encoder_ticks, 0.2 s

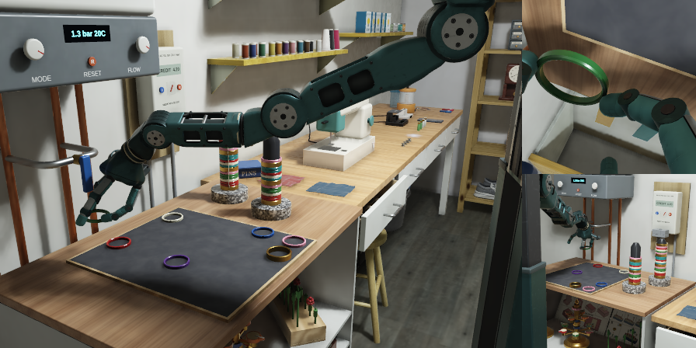R joints -6 57 32 -20 -40 -120, 777 94 122, 33 31 -89, -81 58 -9, 86, tips 0 -70 153, 0 0 147, -73 42 153. Torso joints 683. Base. Camera 224 960 523, 21 -93 -30, -98 -22 0
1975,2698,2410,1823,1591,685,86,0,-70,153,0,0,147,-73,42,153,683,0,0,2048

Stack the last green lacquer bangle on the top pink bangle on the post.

1979,2678,2463,1833,1559,672,71,0,-55,155,-7,-4,141,-73,42,153,683,0,0,2048
